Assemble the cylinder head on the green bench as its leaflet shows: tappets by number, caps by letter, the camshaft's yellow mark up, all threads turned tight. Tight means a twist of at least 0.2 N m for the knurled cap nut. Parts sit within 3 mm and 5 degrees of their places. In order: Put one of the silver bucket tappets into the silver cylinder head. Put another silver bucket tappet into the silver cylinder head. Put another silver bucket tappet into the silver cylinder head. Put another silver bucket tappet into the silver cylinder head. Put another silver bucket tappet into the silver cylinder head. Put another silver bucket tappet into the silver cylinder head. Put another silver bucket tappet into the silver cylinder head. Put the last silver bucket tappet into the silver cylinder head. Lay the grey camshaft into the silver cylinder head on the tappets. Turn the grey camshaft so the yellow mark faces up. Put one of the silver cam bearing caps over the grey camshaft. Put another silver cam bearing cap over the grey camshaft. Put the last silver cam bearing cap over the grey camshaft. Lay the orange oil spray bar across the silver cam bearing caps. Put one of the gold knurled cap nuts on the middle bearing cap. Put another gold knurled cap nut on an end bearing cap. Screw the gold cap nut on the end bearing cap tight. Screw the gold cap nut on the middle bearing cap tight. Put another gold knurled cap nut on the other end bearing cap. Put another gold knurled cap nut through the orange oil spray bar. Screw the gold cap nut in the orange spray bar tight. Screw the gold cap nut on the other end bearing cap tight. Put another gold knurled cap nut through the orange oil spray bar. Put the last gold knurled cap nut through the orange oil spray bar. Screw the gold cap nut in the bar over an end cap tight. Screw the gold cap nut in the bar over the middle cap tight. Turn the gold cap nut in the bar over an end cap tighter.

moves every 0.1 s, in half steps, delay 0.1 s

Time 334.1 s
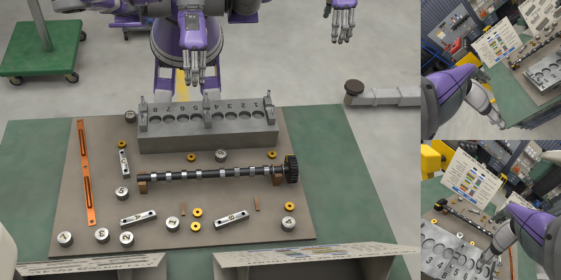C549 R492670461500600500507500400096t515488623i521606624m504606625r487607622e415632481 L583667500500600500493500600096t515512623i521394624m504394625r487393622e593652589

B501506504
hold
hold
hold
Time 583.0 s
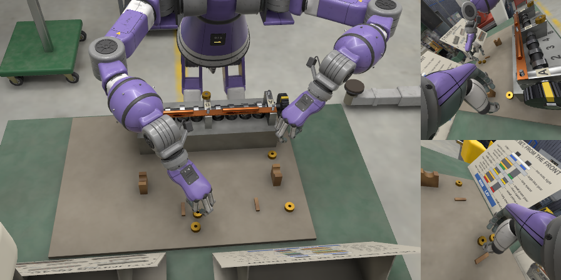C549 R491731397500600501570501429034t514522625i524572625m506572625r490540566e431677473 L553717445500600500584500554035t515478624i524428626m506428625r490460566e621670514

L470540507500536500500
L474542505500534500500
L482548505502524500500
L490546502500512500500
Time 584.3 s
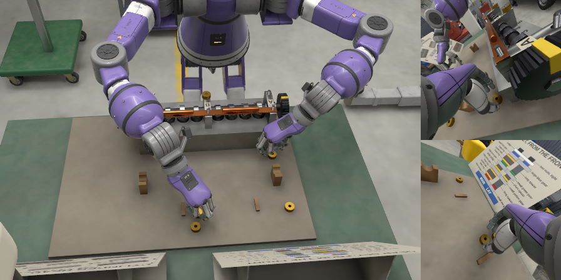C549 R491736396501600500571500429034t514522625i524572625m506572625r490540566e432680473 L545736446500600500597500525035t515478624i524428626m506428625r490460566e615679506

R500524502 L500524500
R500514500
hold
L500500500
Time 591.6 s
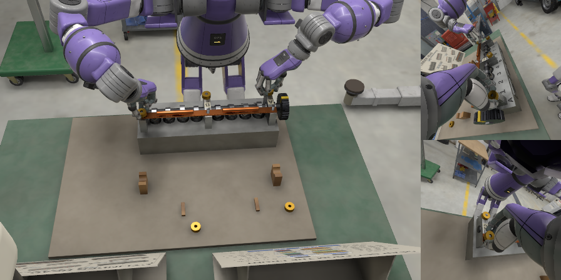C549 R451707456499600500546501589019t514529624i524563625m507564625r490540564e405655493 L543708481500600500593500537020t515471625i524435626m506435626r490460565e627666528

R498500500498606498500r500500497e438514578 L502500498500598500500t501490497i499506498m500506497r500500497
R500500500500614500500t503510498e439524586 L500500500500610500500i499507498
R500500502500618500500r500500497 L500498500500618500500i499508498r500500497
R498500502498618498500t502508498 L500498498500618500500r500500497
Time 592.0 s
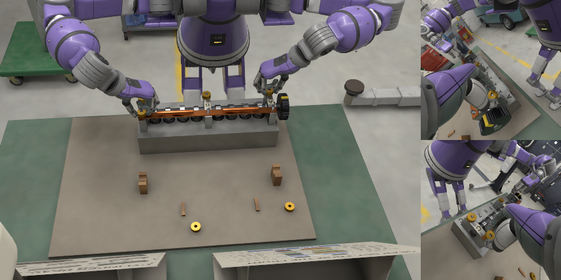C549 R451707457498600500594501533018t514530624i524563625m506564625r490540561e392658507 L543709480500600500598500483018t516469624i524435625m506436625r490460563e623668518

R498500502498614498500t501503499i500498499m500498499r500500499 L500500500500612500500i499507498e437504416
R500500502498610498500t499499500i500500499m500501500r500500502 L500500500500610500500r500500497
R500500500498556498500t500498500i500501500 L500498500500610500500t500496499i499503499m500503499r500500499e430494430
R500500500498472498500t500498500i500501500m500501500e504506484 L500498500500610498500t501500500i500499500m500499500r500500502
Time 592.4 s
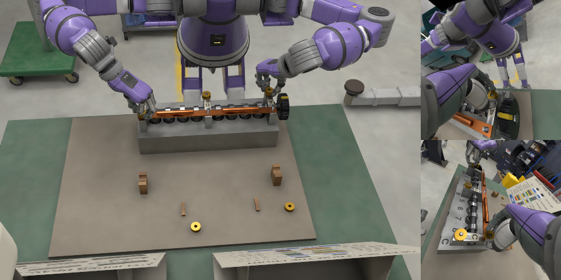C549 R451708457499600501589501455019t514530624i524564625m506565625r490540559e384666523 L543708480499600501555501417018t515469624i524436625m506436625r490460560e611669500

R498500498500410500500t500497500i500502500m500501500 L500498498500562498500t501501500i500498500r500500502e457474467
R500502498500390500500t500497500i499502500m500502500 L500500498500474498500t500501500i500497500m500498500
R502496498500384500500i499502500 L504500500498410500500t499502500i500498500m500498500
R504500500500382500500m500501499 L506502502500384500500i500498500m500497500
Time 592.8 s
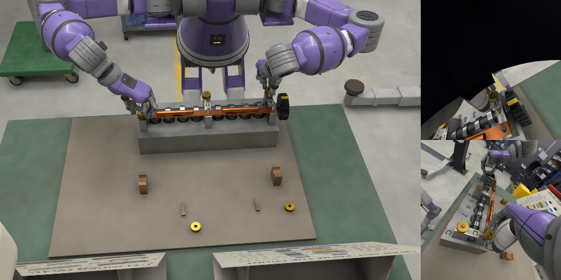C549 R450707456499600500600501496026t514527624i524568625m506568626r490540561e387664515 L542708480500600501520501402022t516470624i524433626m506434626r490460561e604666494

R504500498500384500500 L504500502500382500500t500502500m500498500e574502582
R502502498500384500500r500500502e564482418 L500500502500382500500
R500500500500382500500t501499500r500500504e566478426 L500500502498380502500t500501500m500499500r500500501
R502498500500384502500r500500504 L500500502498382502500t500502500r500500503
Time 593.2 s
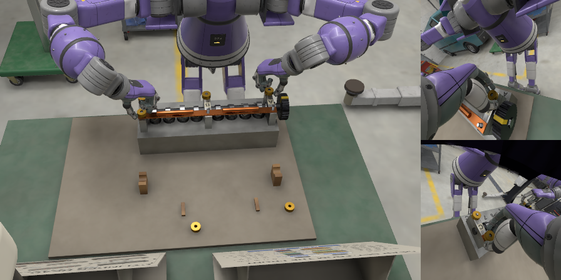C549 R451708456500600500569500572027t514526624i523568625m506569625r490540561e399661497 L543708480501600500586499448026t515473624i524431626m506432626r490460561e618666510

R502500500498388502500t501504501i501495500m501496501r500500503e558482448 L500500502500386502500t500496501i499506500m500506500r500500505
R502502498498392502500t500504501e555460464 L498500502500390504500t500496501m500506500
R498500498498420502500t500504500i500495500m500496500e539456481 L498498502498418504500t500496500i500506500m500506500
R498500500500494504500i500499499m500499499 L500498502498494502500i500502499m500501499
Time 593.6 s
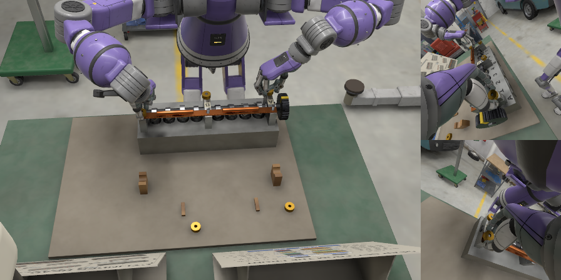C549 R451708456501600500496500600022t515528625i524565626m507566626r490540566e410656487 L543709480501600501597499526021t515471625i524434626m506435626r490460566e627666526

R498500500500564502500t500506498i499497499m500498499r500500499e479498519 L500498498500562502500t501494498i499504499m500503498r500500498e487514468
R496502498500602502500t501510497i499496499m500497499r500500497 L498502496502600502500t501490497i499506498m500506497r500500497
R496500500498614500500t502510497 L498500498500614502500r500500497
R498500502498616500500t503510497i499494498m500496498r500500497 L498500500500616500500t499490497i499508498m500506498r500500497
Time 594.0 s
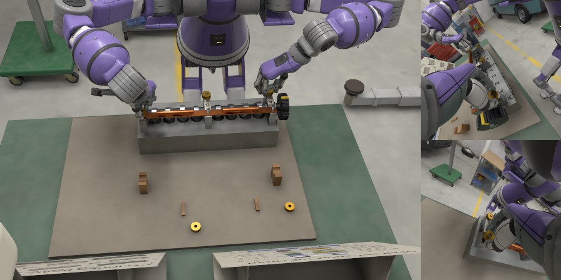C549 R451708456499600500523500597019t513530624i524564625m506564625r490540565e408654490 L543709480500600501600500500019t516469624i524434626m506436625r490460565e625668522

R498500502500618500500r500500497e432516572 L498500500500618500500r500500497e441502408
R498500502500620500500t504510498m500495499 L500500500500618500500r500500497
R498498502500618500500r500500497 L500500500500614500500t500492498i499505499m500504499e430488422
R498498502498616498500 L500500500500614498500t500497499i500502499m500502499r500500501
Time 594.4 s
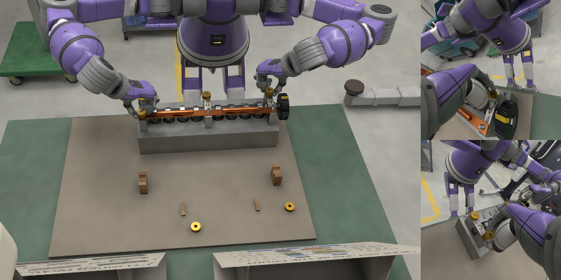C549 R451708456498600500587501549018t513530624i524563625m507564624r490540561e395658503 L543709480499600500567501426018t515468624i524435626m507436625r490460561e614669503

R498500504498616498500t503508498i499495499m500496498 L500498500500606498500t501500500i500499500m500500499e430478442
R498500504498614498500t501503499i500498499m500498499r500500501 L500500500500538498500t501501500i500499500m500499500
R500500504498608498500t499499500i500499500m500500499 L502498500498454498500t500502500i500498500m500498500e531488527
R502498504500546498500t499498500i500500499m500501500e487526526 L504500502498404500500t500503500i500498500m500498500
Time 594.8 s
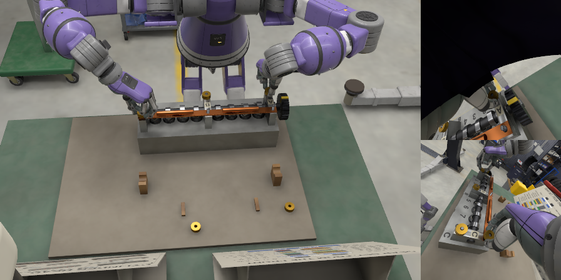C549 R451708456499600501595501470019t514531624i524565625m507565625r490540559e385664520 L542708480500600501512501401021t515470624i524434626m507434625r490460562e602666493

R500498502500464500500t500497500i499501500m500501500 L502500502500390500500t500503500i500497500m500497500
R498502498500406500500t500497500i500503500m500501500 L500500500500388500500e570498580
R500502496500386500500m500501500 L500500498500382502500t500502500m500499500r500500501
R502500498500384498500 L502498500500382502500r500500503
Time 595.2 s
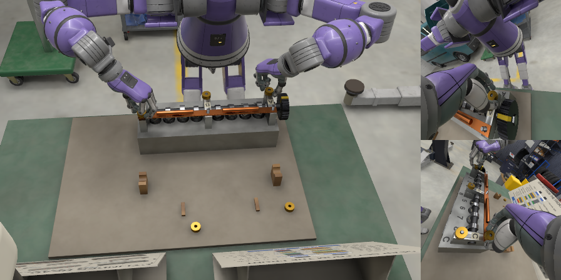C549 R451708457499600501598501478024t513528624i524566625m507567625r490540560e385665519 L543709480501600500574499433027t515473624i524431626m507431625r490460562e615666506

R502500500500384500500 L502500504500382502500t500502500r500500503
R500498498500412500500t501499500m500501500r500500503 L500498502498412502500i500501500r500500503e536496569
R500500498500456500500i500501500r500500504 L498498502498456504500
Rt502499500r500500504
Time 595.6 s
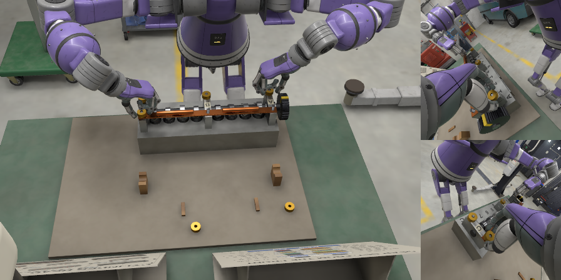C549 R451707457500600500585500552026t513526624i524568625m507568625r490540561e395661502 L543709481501600500600499503029t515475624i524431626m507431625r490460565e625666522

Rr500500503 L498500500500498502500
Rr500500502
Li499502500m500501500
R502500500500474500500 L500500500500474500500t500496500i499506500m500505500
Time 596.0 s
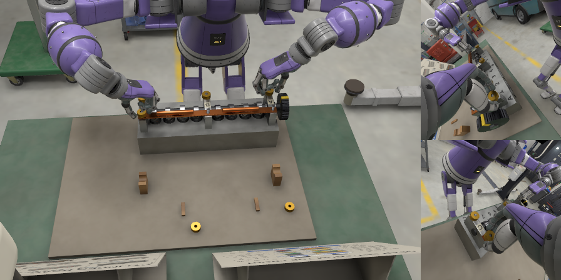C549 R451708456500600500583500556028t515525624i524568625m507569625r490540565e395661501 L543708481499600500600501509029t515475624i524431626m507431625r490460566e626665524

R500500500500436500500 L500500502500436498500i500506500m500505500
R502500500500408500500e550488444 L500500502500440500500i500505500m500505500
R502500500500398500500 L502500500500504502500t500496500i500501499m500504500
R502500498500398502500t500501500i500498500m500497500 L502502498500568500500t500501500i499503499m500501499
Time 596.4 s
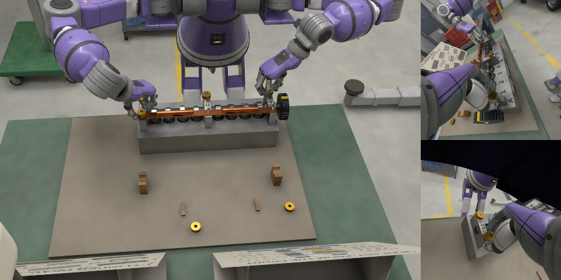C549 R451708457500600500556500583028t515525624i524569625m507569625r490540566e401660494 L543708481500600500592500538022t515472624i524436626m507435626r490460566e628665528

R502500498500392502500t500504500i500496500m500495500e553474460 L502502496500604500500t501497499i499506498m500503498
R502500498500402502500m500495500e547454475 L500500498500614500500t501493498i499509498m499505498r500500497
R502498502500474502500i500496500m500495500 L500500500500618500500t501490497i499510498m499506498
R500500502500560500500t500503500i500496500m500500499e481492519 L500500500500618500500r500500497
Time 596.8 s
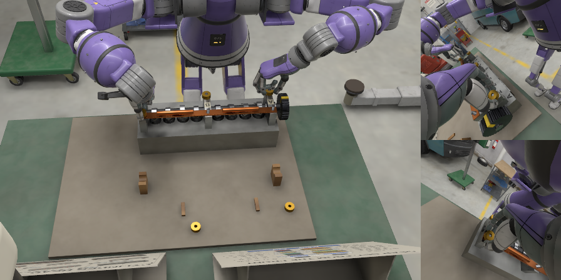C549 R451708456500600500487500599022t515528624i524565625m507565626r490540566e412655486 L543709480500600500598500479019t515470624i524435626m506437625r490460565e623667517

R496502500500606500500t500501500i499500500m500499499 L500500500502616498500t501492498r500500497
R496500500500618500500t501506499i499499500m500498499r500500499 L500500500500618498500t501494499i499507498m500504499r500500498
R500498500500618500500t502510497i499498499m499494498r500500497 L500500500500614498500t501498500i500502500m500501500r500500501e426498428
R500498500500618500500t502510497i499496498m499493498 L500500500500600498500t501500500i500499500m500499500e434478446
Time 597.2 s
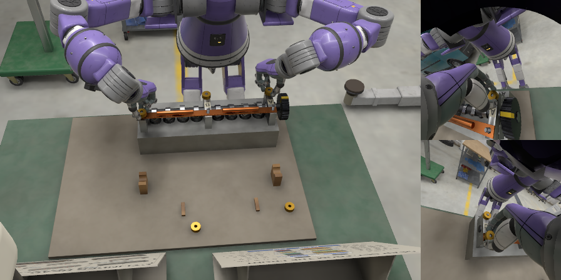C549 R451708456499600500543501590021t515529624i524564625m507565625r490540566e405656492 L542709480499600500549501413018t514470624i524436626m506437625r490460561e610668499

R500498502500620498500t502510498i499494499m499492498r500500497 L502500500500526498500t500501500i500498500m500498500e482472489
R500498502498616498500t501509498r500500497 L504500500500438500500t500501500i500498500m500498500
R500498502498616500500i499494499 L506500500500392500500t500502500i500497500m500497500
R500500502500616500500t501507498i500496498m500494498 L502500500500384500500m500497500
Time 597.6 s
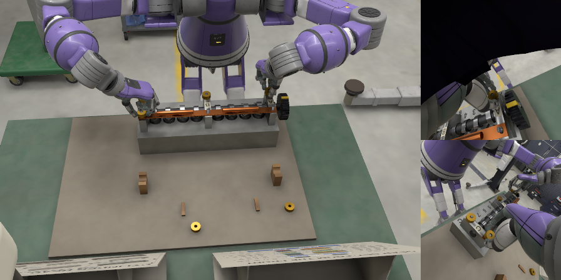C549 R451708457499600500596501528018t515531624i523564626m506564626r490540562e391659508 L542708480500600500530500405022t515471624i525434626m505434626r490460563e606665496

R498500502500616498500t500503499i500499499m500499499r500500501 L498500500500386500500m500498499
R498498502498606498500t500500499i500501500m500501500 L500500502500390502500e565500586
R500498500498540498500t500499500i500502500m500501500 L500498502500390502500t500501500i499498499r500500502
R500498500498454498500t500498500i499502500m500501500 L500498502498390502500i499505499m501500500r500500503
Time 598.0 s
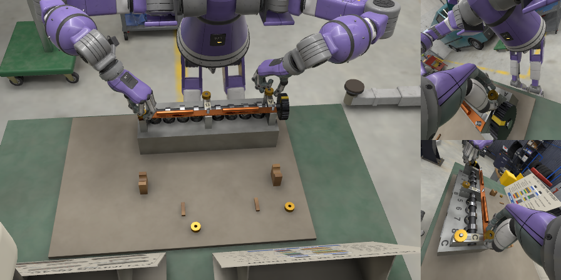C549 R451708457499600501588502452020t515530624i524565625m506566626r490540561e384666523 L543709480501600500589500455026t515472624i525431626m505431625r490460563e619666511

R500500498500406500500t500497500i500502500m500502499 L498498500498390502500t501497500i499508499m501504500e538494581
R500502498500396500500i500503500m500503499 L498500500500392502500i500506500
R500500498500398500500i500502500 L498498500500434504500i500500499m500504501
R500502498500396500500t500498500r500500502 L500500500498508502500t500497500m500504500
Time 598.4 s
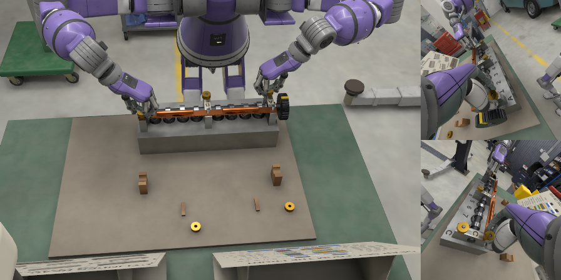C549 R451707457499600500600501497025t515527624i524567625m506568625r490540562e387663515 L543709481501600500596499529021t515471624i524435626m506434625r490460566e627665527

R502500496500398500500r500500503 L500500498498574500500t500499500i499504499m500501500
R502500496500394500500t500499501r500500503 L500500498500604500500t500495499i499508499m500502498r500500498
R502500498500388502500t500499501m500499500r500500502e564490422 L500500500502612502500t500493498i499509499m500502498r500500497
R502500500500382502500r500500502 L500500500502618502500t500492497m500503498
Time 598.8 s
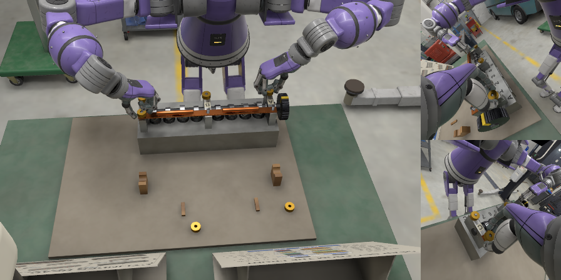C549 R451708456500600499576500566028t515525624i523569625m506570625r490540564e397661499 L543709480500600500600500497020t515470624i524435626m506436625r490460565e625666521

R502500500500384502500t500503500i500497500m501497500e562484442 L500500498500616500500t501491498i499508498m500504499r500500497
R502500500500382502500t500506500i500496500m501495500e559464458 L500500498498616500500t502492498r500500497
R500498500500406502500i500495500e545454477 L500500500498614500500t501494498i499505498m500503499r500500498
R500498500500486502500t500505500i500495500m500495500 L500500500500616498500t500499500i500502500m500501500r500500501
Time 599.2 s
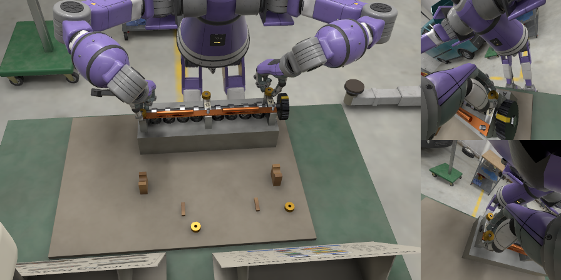C549 R451708456501600500501500600024t515527624i523566625m507567625r490540566e410657487 L543709480499600500565501424018t515469624i524436626m506436625r490460561e613667503

R498500500498568502500t500503499i500499500m499500500e477494521 L500500498500596498500t500501500i500499500m500499500r500500502e438486448
R496502500498610502500t501507498i500498499m499499499r500500498 L500500498500516498500t500501500i500498500m500498500r500500502e488478492
R496500500500616502500t503511496i499496498m500497498r500500497 L502500500498432498500t500502500i500498500m500498500
R500500502500616500500m500495498e436510564 L504500502500390500500t500503500i499498500m500497500
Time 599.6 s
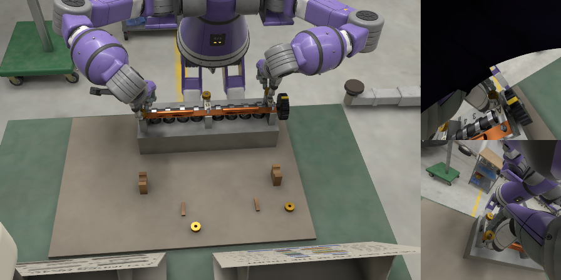C549 R451708456500600499526501597020t514529624i524564625m506565625r490540566e408654490 L542709480500600501515501401021t514470624i525434626m506434625r490460562e603665493

R500500502500620500500t502511497i499495499m500493498r500500497 L504500502500382500500t500502500
R500498502498620500500r500500497 L500498502500380500500i500499500m500499499
R498498502498616498500 L500500502500382500500i500499500m500501500
R500500502498618498500r500500497 L500498502498380502500t500502500i500498499m500501500r500500502
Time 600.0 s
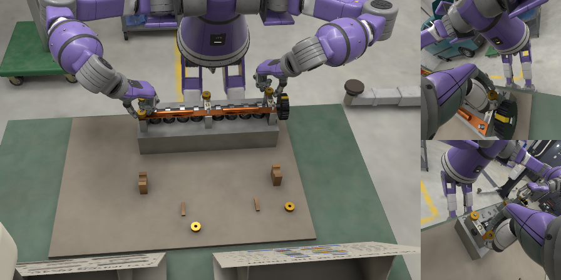C549 R451708456498600500589501546018t514530624i523563625m506564625r490540562e395657504 L543709480501600500580499441026t514473624i524432626m506431625r490460563e617666508

R500500502500616498500t502507498i500497499m500496498r500500498e451550588 L500498502498382502500t501498501i500506500m500502501r500500503e551496591
R498500502500608500500t501502500i500499500m500499500r500500501 L500498502500390502500t501497501i500507500m500504501
R498500502498598500500t500499500i500501500m500501500 L498498502500400504500m500505500
R500498500498538500500t500498500i500501500m500501500 L500498500498460504500t500499500i499504499m500501500
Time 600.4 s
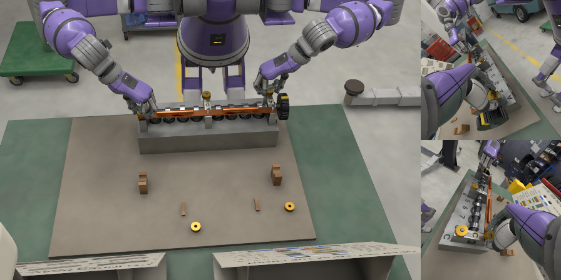C549 R451708457499600502595501467019t514530624i524564625m506565625r490540559e385665521 L543709481501600501598499518023t515472625i524434626m506434626r490460565e626665525

R500500498498460500500t500497500i500502500m500501500 L500500500498540502500t501496498i499505498m500502498
R498502496500410500500t500497500i500503500m500501499 L500502496500592500500t501491497i499507498m500504498r500500497
R500502496500392500500m500501499 L500502496500610500500t501490497i499508498m500505498
R500500498500384500500 L500500498500616500500r500500497
